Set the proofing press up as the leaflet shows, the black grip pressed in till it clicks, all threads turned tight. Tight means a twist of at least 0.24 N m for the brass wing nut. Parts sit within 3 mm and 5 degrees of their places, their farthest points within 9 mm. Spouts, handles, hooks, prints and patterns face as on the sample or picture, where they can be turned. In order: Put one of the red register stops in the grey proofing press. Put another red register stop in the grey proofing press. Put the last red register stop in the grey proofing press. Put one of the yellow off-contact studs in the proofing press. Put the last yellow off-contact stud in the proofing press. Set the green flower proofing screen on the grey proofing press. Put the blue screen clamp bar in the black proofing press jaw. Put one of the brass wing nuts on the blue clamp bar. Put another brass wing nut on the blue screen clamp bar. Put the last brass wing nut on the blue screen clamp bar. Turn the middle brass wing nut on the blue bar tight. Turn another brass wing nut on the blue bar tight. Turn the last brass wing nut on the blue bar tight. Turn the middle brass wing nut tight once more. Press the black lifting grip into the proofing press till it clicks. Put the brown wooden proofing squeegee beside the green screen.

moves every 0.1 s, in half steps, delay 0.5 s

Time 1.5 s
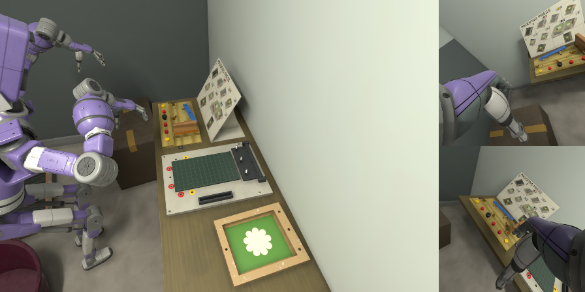C545 R405656446500600500578500562096t515488623i521606624m504606625r487607622e407636363 L342635526500600500422500438096t515512623i521394624m504394625r487393622e261622537

hold
B501498497
B505494490
B509488479
B514482469
B518476459
B522471451
B524467445
B525464440
B527462436
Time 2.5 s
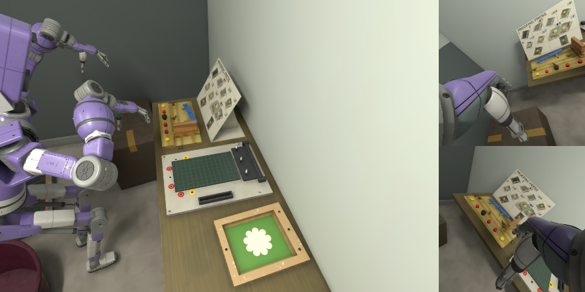C545 R414656436500600500582500557096t515488623i521606624m504606625r487607622e410636355 L356635520500600500418500443096t515512623i521394624m504394625r487393622e273622536

B527461435
B527462437
B526464439
B524466442
B522469448
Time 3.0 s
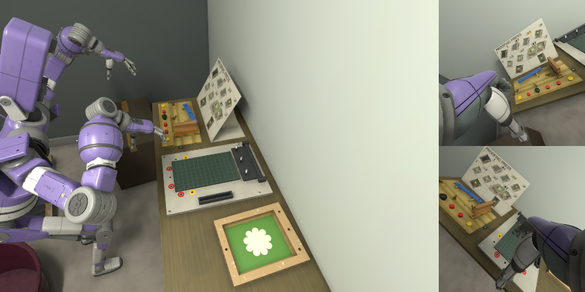C545 R436656404500600500592500540096t515488623i521606624m504606625r487607622e417636324 L395635498500600500408500460096t515512623i521394624m504394625r487393622e320622529

B519474456
B516479464
B511485474
B507491484
hold
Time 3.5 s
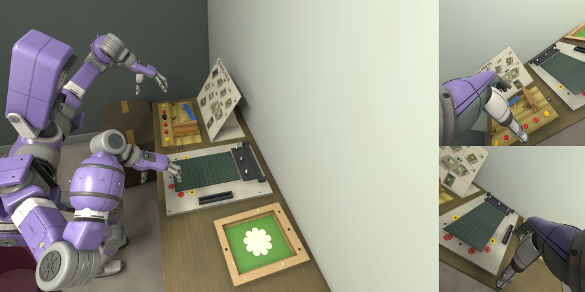C545 R453657364500600500598500519096t515488623i521606624m504606625r487607622e417636290 L433635464500600500402500481096t515512623i521394624m504394625r487393622e366622511

hold
hold
hold
hold
hold
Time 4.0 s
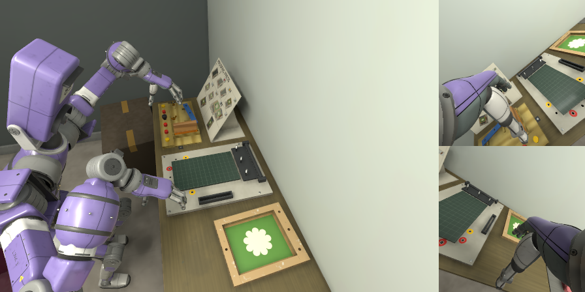C545 R457657348500600500599500511096t515488623i521606624m504606625r487607622e415636277 L446635449500600500401500489096t515512623i521394624m504394625r487393622e383622502

Lr500504501
Li501500500m501500500r500524499
Li502500500m502500500r501558481
Li502500500r502560455
Lr503539449
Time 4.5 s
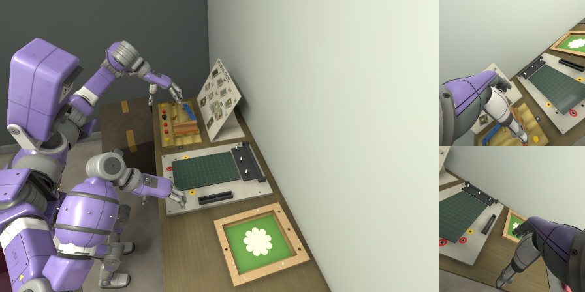C545 R457657348500600500599500511096t515488623i521606624m504606625r487607622e415636277 L445635450500600500401500489096t515512623i521394624m504394625r487393622e383622502

hold
Li501500500r501500485
Lr500500495
R501500499t500504501i500497501m500496500r500496500 L499502501500502500500t500496501i500507501m500504500r500499497
R504500493500502500500t500509501i500491501m500491500r500491500 L497510506500508500500t500491501i500512501m500509500
